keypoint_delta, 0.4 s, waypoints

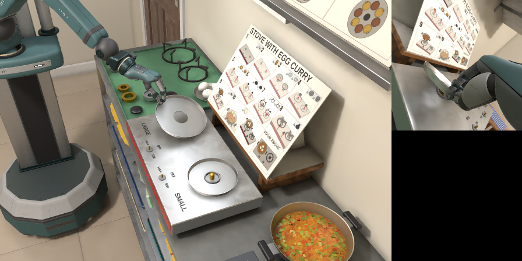R -117 742 1073, 36 91 -21, 79 -41 -46, 0, tips 16 44 122, 22 54 125, 6 54 126. Base. Camera 887, 0 63 77, 100 0 0

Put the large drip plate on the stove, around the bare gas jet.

R505508485499502500505498496t503530483i497474486m499484491 B500500500
